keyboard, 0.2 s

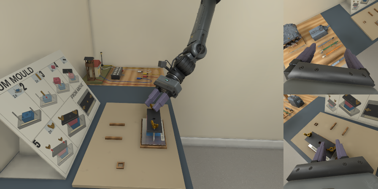R 47 330 565, -62 59 -52, -64 0 77, 33. L 35 184 -82, -56 74 37, 66 14 74, 94. Base. Camera 432, 1 45 89, 100 -2 0

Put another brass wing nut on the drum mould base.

R> z10
